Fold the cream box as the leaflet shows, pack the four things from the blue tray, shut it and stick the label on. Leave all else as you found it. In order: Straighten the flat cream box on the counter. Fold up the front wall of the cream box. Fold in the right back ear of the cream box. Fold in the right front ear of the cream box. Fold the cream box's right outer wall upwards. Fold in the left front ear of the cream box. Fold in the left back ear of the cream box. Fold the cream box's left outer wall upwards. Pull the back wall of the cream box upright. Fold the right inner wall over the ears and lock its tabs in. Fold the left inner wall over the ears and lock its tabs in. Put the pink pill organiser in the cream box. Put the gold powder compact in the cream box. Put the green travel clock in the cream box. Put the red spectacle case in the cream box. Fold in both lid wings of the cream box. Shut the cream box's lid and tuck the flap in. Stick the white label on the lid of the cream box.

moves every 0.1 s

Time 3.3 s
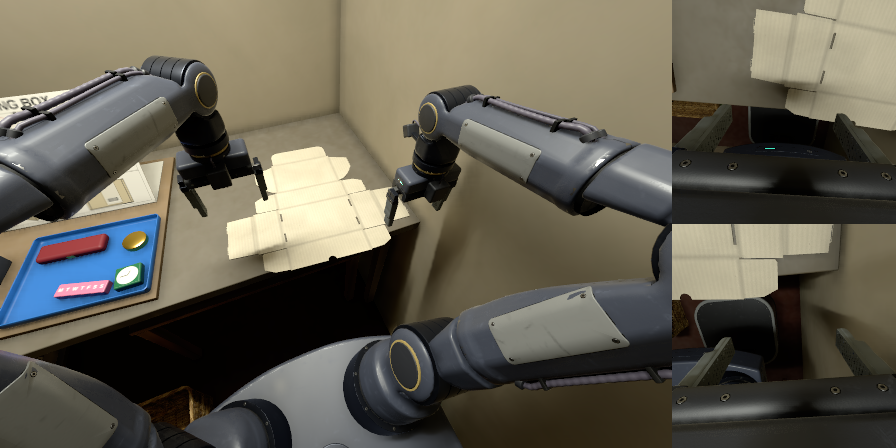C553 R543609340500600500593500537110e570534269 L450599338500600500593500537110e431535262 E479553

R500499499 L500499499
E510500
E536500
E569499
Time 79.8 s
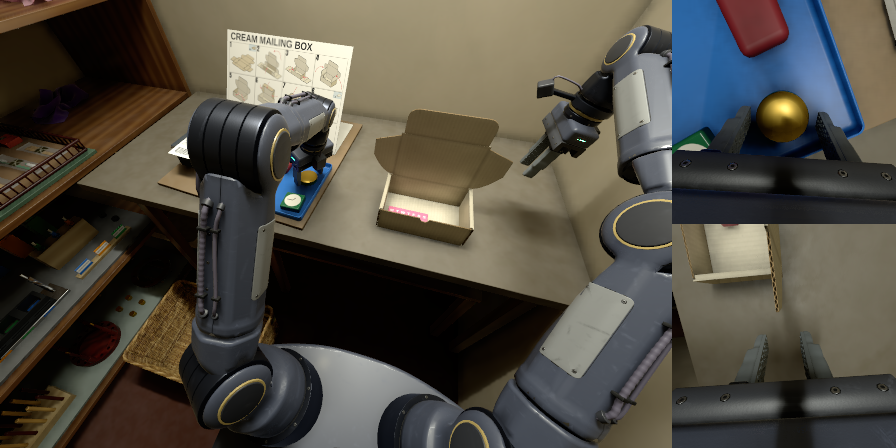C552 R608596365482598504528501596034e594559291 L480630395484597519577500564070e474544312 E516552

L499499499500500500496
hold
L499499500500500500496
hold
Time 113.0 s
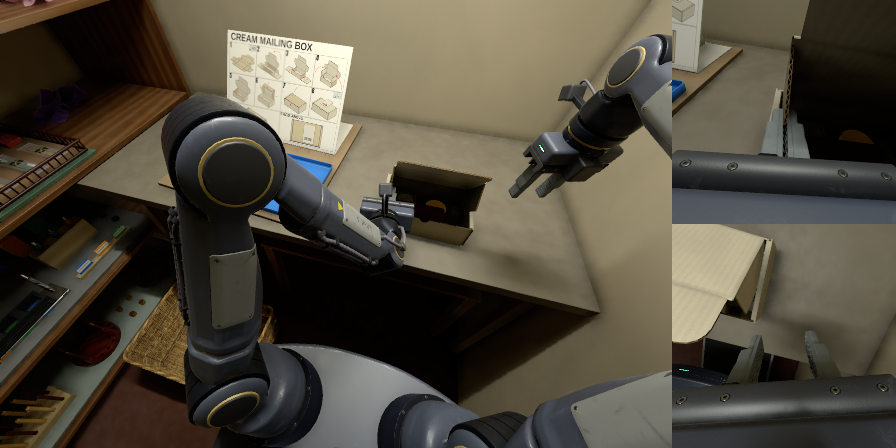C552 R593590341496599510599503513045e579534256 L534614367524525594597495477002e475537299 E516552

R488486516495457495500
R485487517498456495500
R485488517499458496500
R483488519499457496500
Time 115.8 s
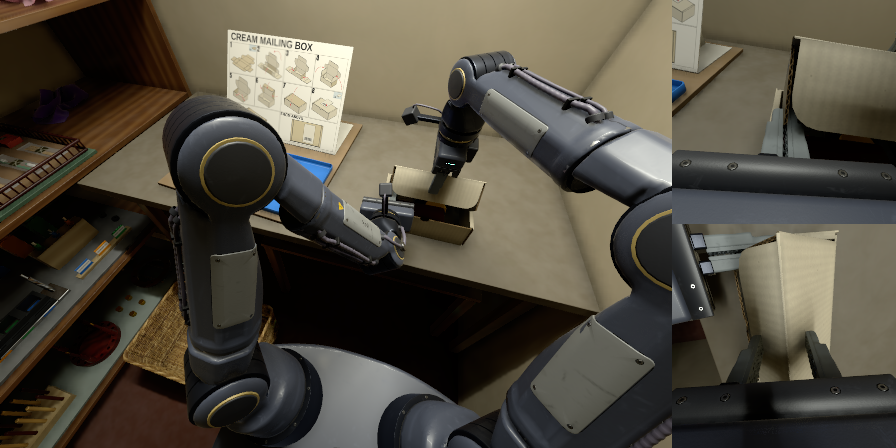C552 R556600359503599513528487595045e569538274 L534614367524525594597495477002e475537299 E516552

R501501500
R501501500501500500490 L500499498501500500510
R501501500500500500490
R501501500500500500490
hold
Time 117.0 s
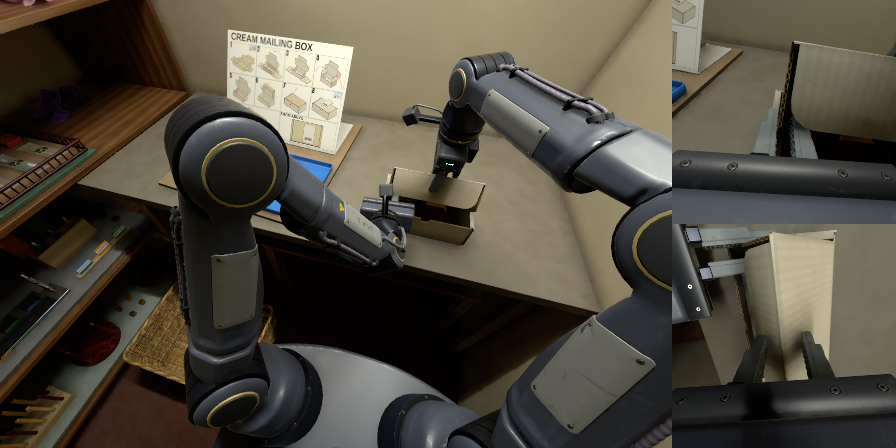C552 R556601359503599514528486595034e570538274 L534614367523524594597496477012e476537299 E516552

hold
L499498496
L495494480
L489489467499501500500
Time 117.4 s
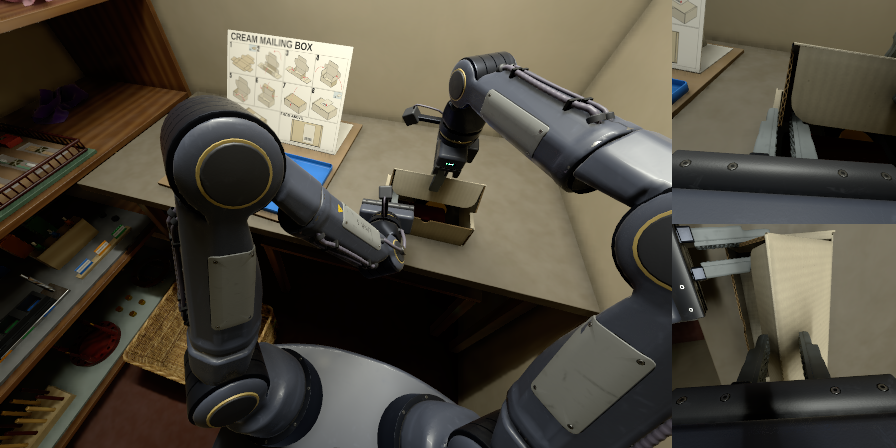C552 R556601359503599514528486595031e570538274 L533614363524524594597496477012e474536297 E516552

R500500499500500500496 L480483479496506500500
R499501499500500499509 L471479503493511501500
R499503497504500498500 L465477522491515502500
R498506495508500498500 L464477530490517502500
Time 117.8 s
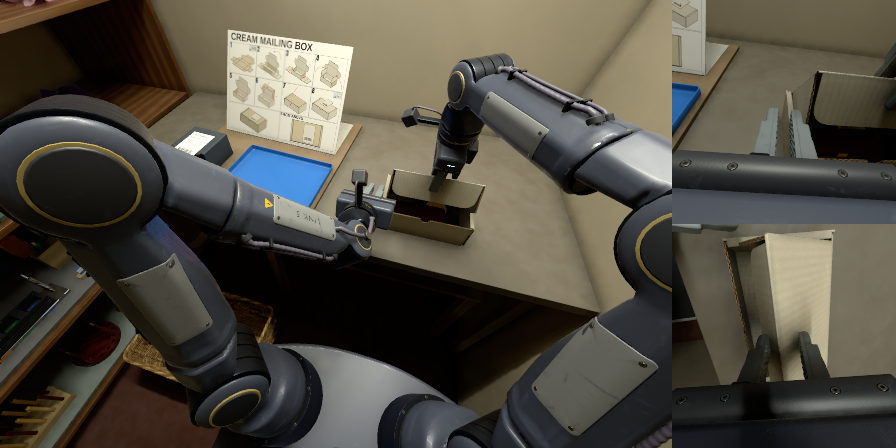C552 R556601358505599516528483595030e570537272 L523605363537533587593494463012e449532288 E516552

R498507494508500498500 L471482523492513502500
R499506495506500498500 L481488515495509502500
L493495506
L498499501499501500500
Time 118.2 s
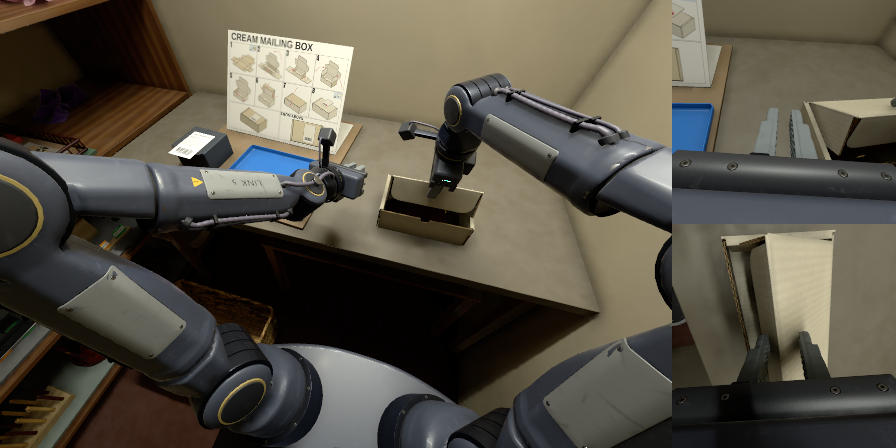C552 R556603357507597525527474593031e571535267 L514600370548541578587493451012e437533281 E516552

hold
hold
R500499499 L500499499
hold
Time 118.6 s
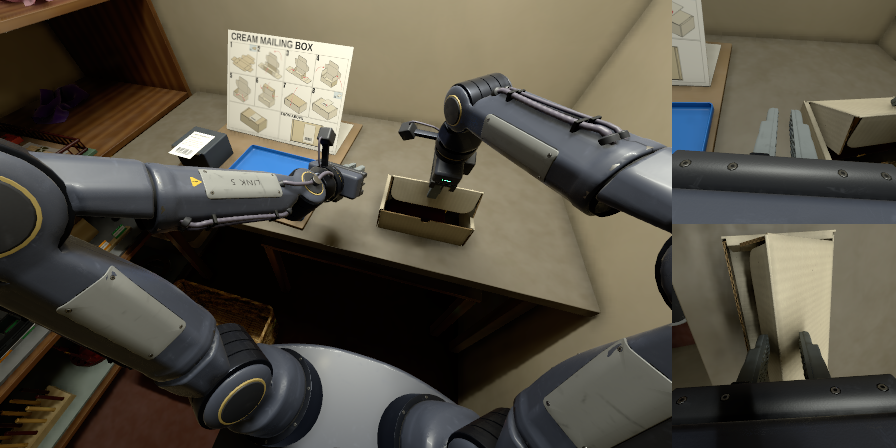C552 R556603357507597525527474593031e571535267 L514600370548541578587492451012e437533281 E516552

hold
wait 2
R500500499501500500500 L498498500500501500500
R500501498502500499500 L496497502500502501500
R500502498502500499500 L494497504500502501500
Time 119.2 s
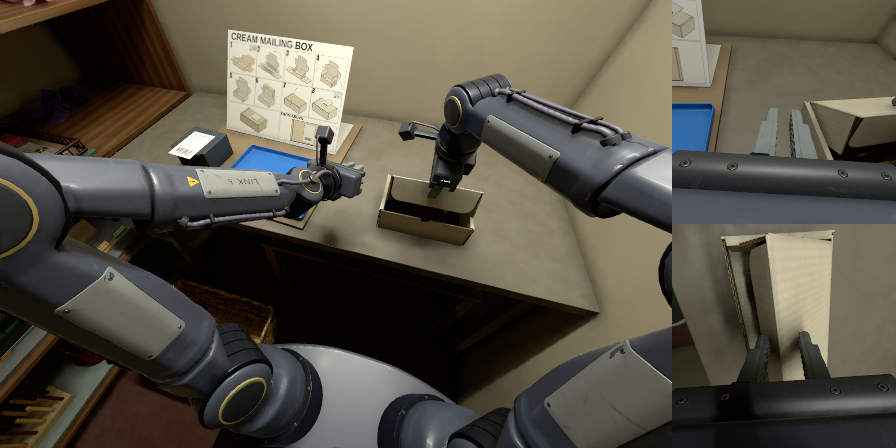C552 R556603357507596526527473592031e571535266 L513599371549541577586493449012e436533280 E516552

R500503498502500499500 L494497504499502501500
R500503499502500500500 L495497503499502501500
R500502499502500500500 L495497503500502501500
R500503499502500499500 L494497504500502500500
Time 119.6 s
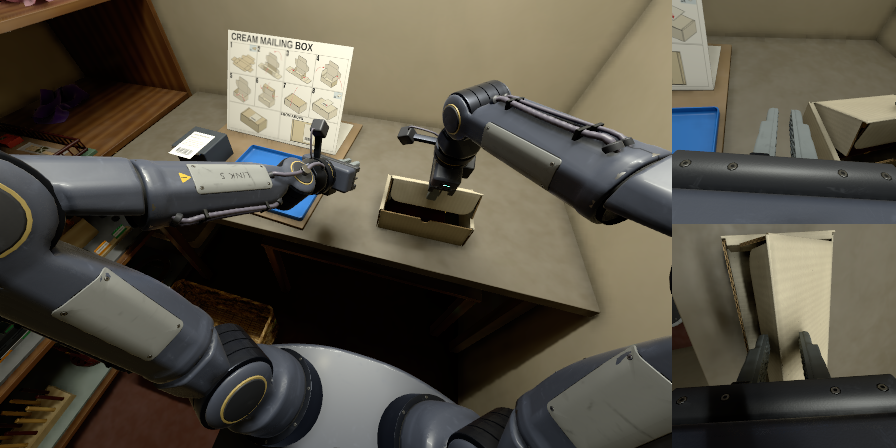C552 R556604356508595529527470592031e571534265 L510598373551543575584494447012e435533279 E516552

R500503499502500499500 L494497503499503500500
R500503499502500499500 L495497502
R500503499502500500500 L494497503500502501500
R501503498502500500500 L494497503500502501500
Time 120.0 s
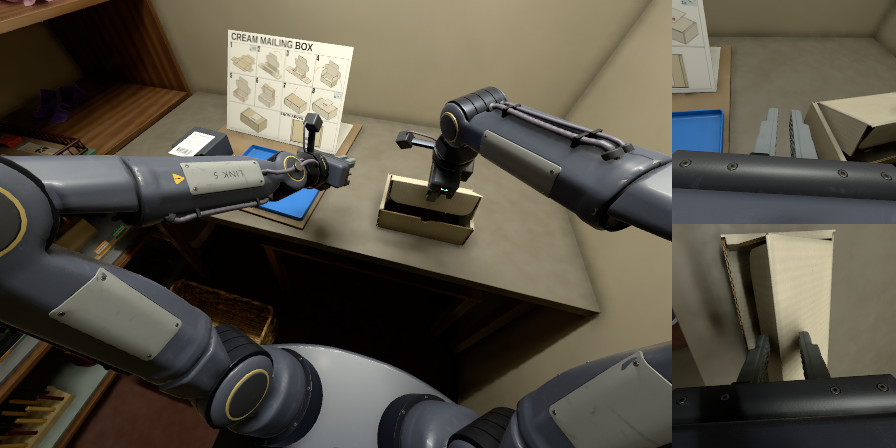C552 R555605356509594532526467591031e571534264 L508597375553544573583494444012e434534279 E516552

R501503498502500499500 L494497503499502501500
R501503498502500499500 L494497503499502501500e492503502
R501502499502500500500 L495497503500503501500e491504503
R501502499502500500500 L494497504e491504504
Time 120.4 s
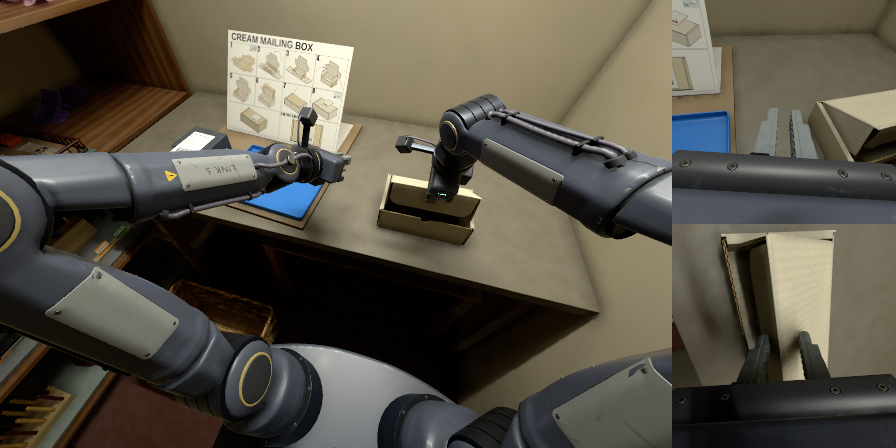C552 R556606356510593535526464589031e572533262 L506597376554545571581494442012e432534279 E516552

R500503498502501499500 L493496504500503500500e491504503
R500503498502501499500 L493496504499502501500e492503502
R500503498502500499500 L494496504499502501500
L495496503499502501500
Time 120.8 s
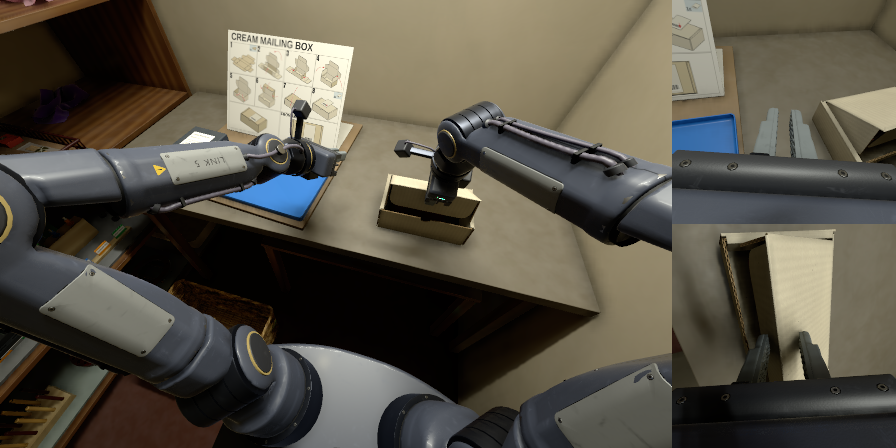C552 R555607355511592538526460588031e572533261 L503595378556547568579495439012e429536280 E516552

R501502499502500500500 L495497503500502500500
R501502499502500500500 L495496503500502500500
R501503498502500499500 L494497503499502501500
R501503498502500499500 L495497503499502501500
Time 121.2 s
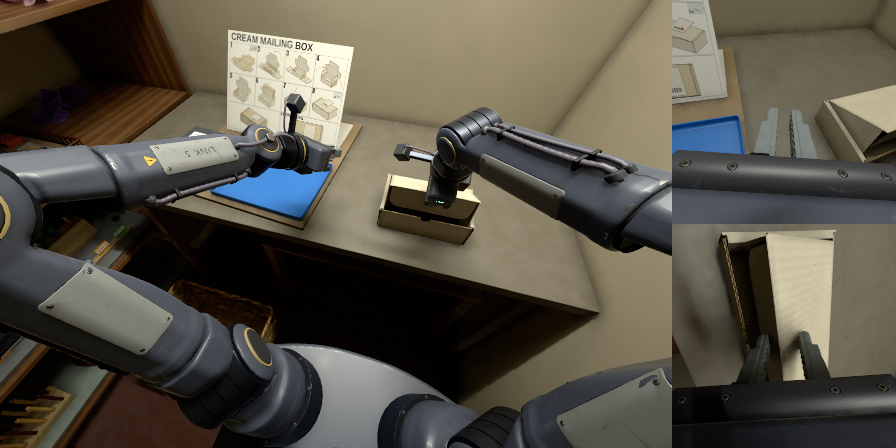C552 R555608355512591541525458587031e572533260 L500594380558548566577494437012e427536280 E516552

R501502498502500499500 L495497503500502501500
R500502498502500499500 L494497503500502501500
R500502498502500499500 L494496503500503501500
R500504498504500499500 L484497505503504503500
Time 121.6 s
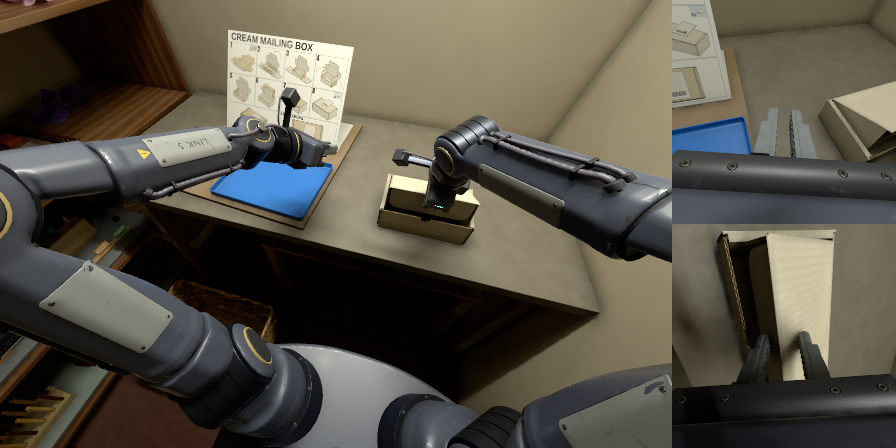C552 R555608355513589544525454585031e572533258 L498593382559549564575495434012e427536281 E516552

R500507497507501498500 L467499509509505507500
R500509497509500497500 L455500511514506509500e500499491
R500510497510500497500 L445501513517508512500
R500508497508500498500 L442501514520509514500
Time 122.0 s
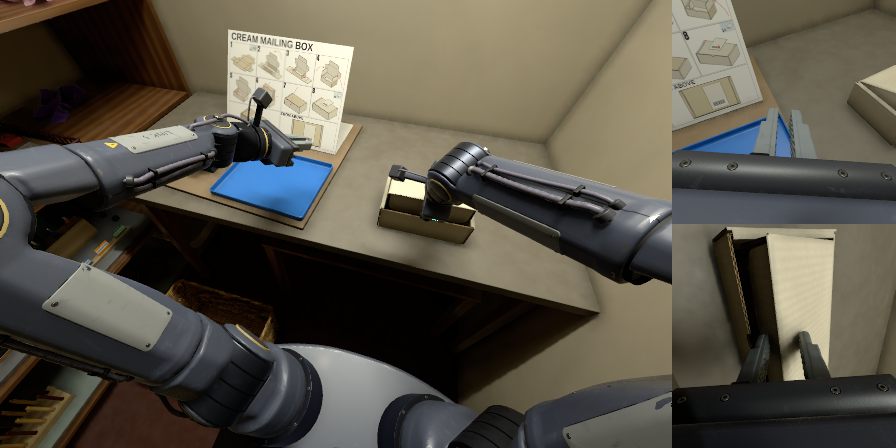C552 R555612354516582555523443579031e571532255 L480593386559545567568517428012e426536278 E516552

R500505497505500499500 L438501515521509514500
L438501514521508514500e475513504
L439502512521507515500
L437502509521506516500
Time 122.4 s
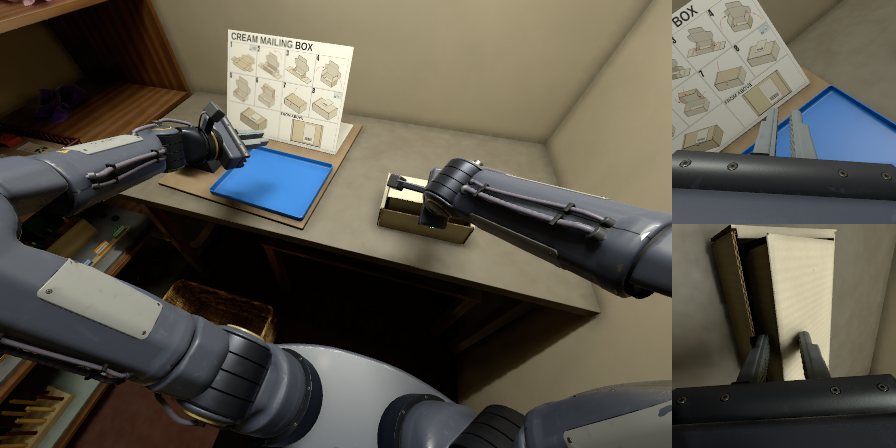C552 R555613353517579558523439576032e571531254 L452594393559536572551552432012e417541278 E516552

L437502504521502517500e475515495
L437502499522498517500e476515488
L436502495523496518500e475517484
L435502494524495519500e471522483
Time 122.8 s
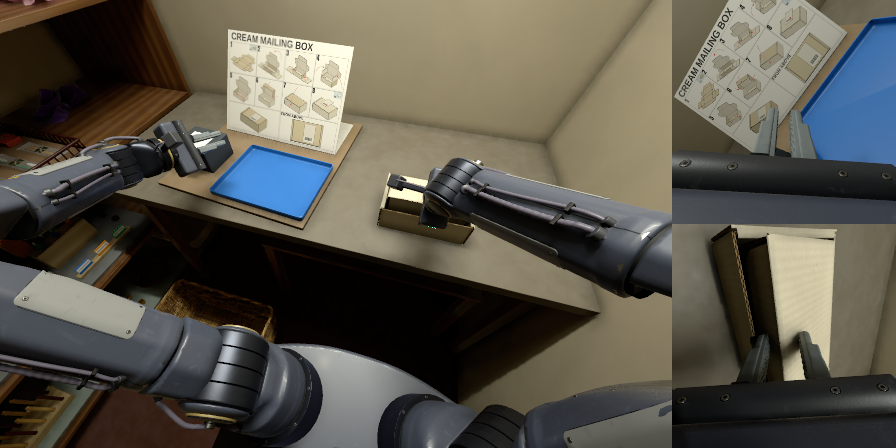C552 R555613353517579558523439576032e571531254 L424595393550525583534582454012e406548274 E516552

L435502493524495519500e467528482
L435502493523495519500e465535482
L436501493523495519500e465541483
L441501493522495518500e469542486
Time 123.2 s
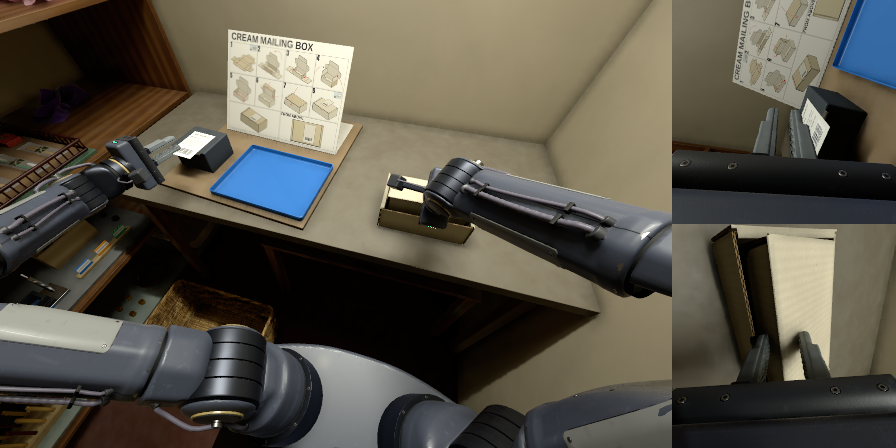C552 R555613353517579558523439576032e571531254 L396596390539508592510599488012e392562267 E516552

L463500495514497511500e481528492
L490499498
L501498499501500501500
hold
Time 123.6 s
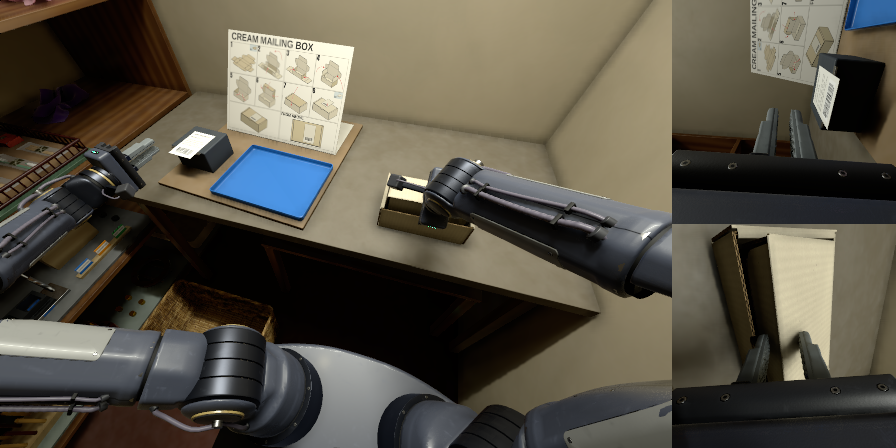C552 R555613353517579558523439576031e571531254 L386597389536500593500600500012e387569265 E516552

L501499499
hold
hold
L502498500
L503498500
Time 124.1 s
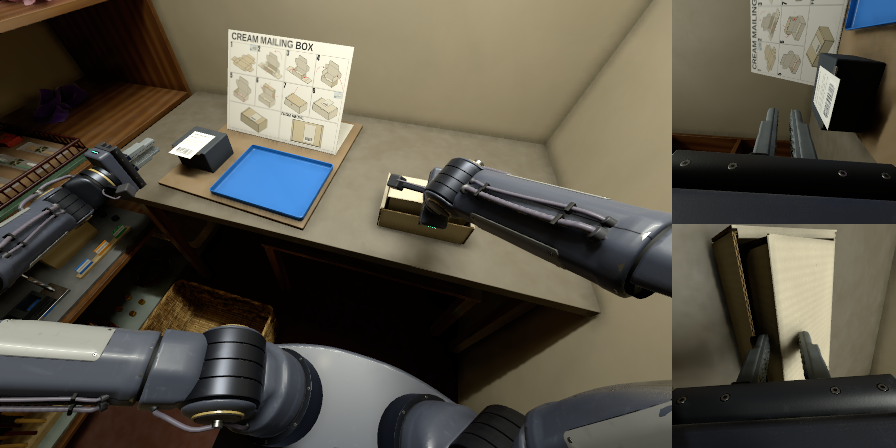C552 R555613353517579558523439576031e571531254 L386597389536500593500600500012e387569265 E516552

hold
hold
hold
Le503495503
Le509486508
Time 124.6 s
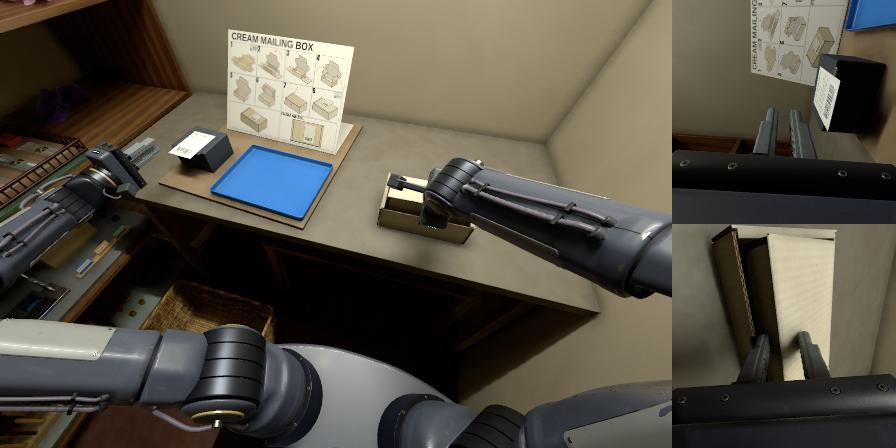C552 R555613353517579558523439576031e572531254 L387597389536500593500600500012e388568265 E516552

Le513481513
Le515480515
Le515481516
Le515483517
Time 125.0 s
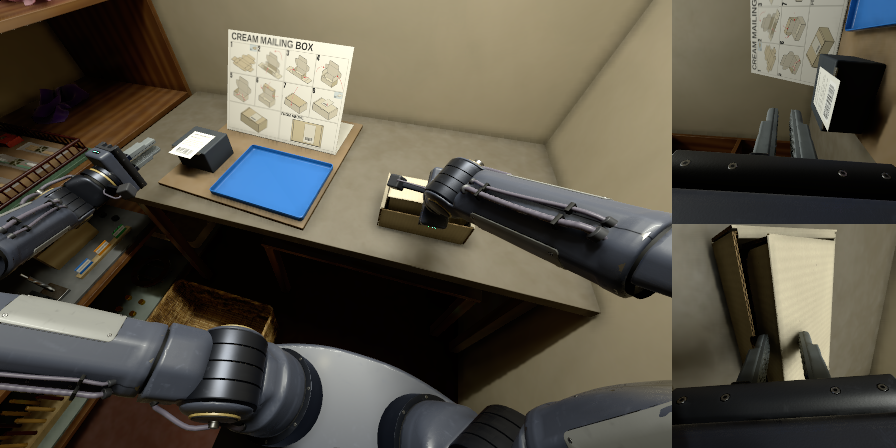C552 R555613353517579558523439576031e571531254 L387597389536500593500600500012e394560271 E516552

Le515485516
Le515487516
Le514488516
Le513490516
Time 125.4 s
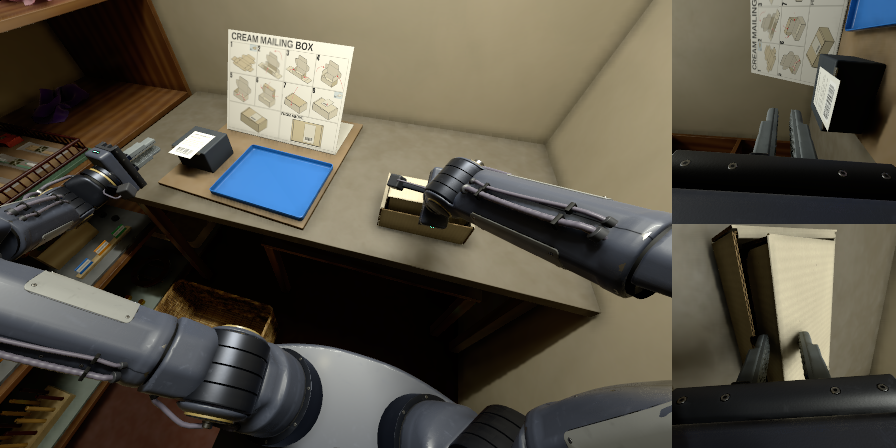C552 R555613353517580558523439576031e571531254 L387597389536500593500600500012e400554279 E516552

Le512491515
Le512493514
Le512494514
Le512495514
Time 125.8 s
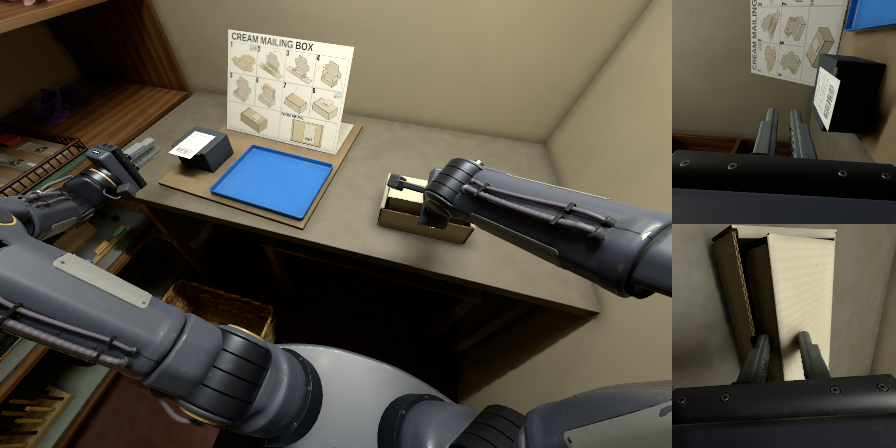C552 R555613353517579558523439576031e571531254 L387597389536500593500600500012e405551285 E516552

Le511495514
Le509496511
hold
hold
